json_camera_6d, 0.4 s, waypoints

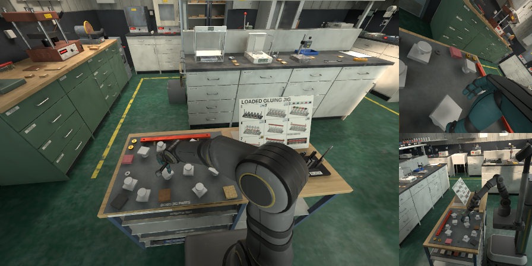R -155 153 664, 0 74 67, -67 -50 56, 56, tips 13 5 105, 18 74 105, 3 73 105. Base. Camera 643, 0 -75 -67
{"arm": {"position": [-0.155, 0.153, 0.664], "rotation": [-0.746, 0.447, -0.494, -0.666, -0.496, 0.557], "gripper": 0.056, "thumb": [0.013, 0.005, 0.105], "index": [0.018, 0.074, 0.105], "middle": [0.003, 0.073, 0.105]}, "base": [0.000, 0.000, 0.000]}

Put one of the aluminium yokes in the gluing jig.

{"arm": {"position": [-0.157, 0.184, 0.688], "rotation": [-0.740, 0.447, -0.503, -0.673, -0.496, 0.549], "gripper": 0.056, "thumb": [0.013, 0.004, 0.104], "index": [0.018, 0.073, 0.105], "middle": [0.003, 0.074, 0.105]}, "base": [0.000, 0.000, 0.000]}
